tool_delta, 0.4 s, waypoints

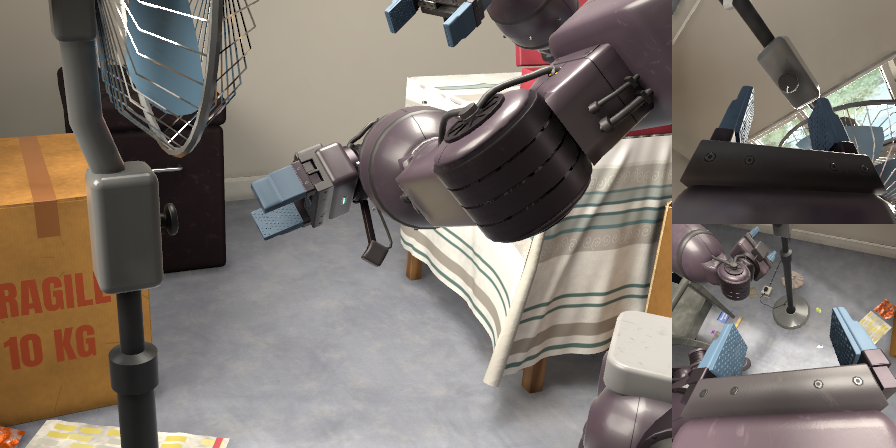R 127 136 1134, -61 52 -59, -72 -6 69, 94. L -71 317 855, -88 28 -39, 7 -73 -68, 62. Camera 1140, 1 36 93, 100 -3 0

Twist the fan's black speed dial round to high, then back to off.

R500500500 L486501543476479501500
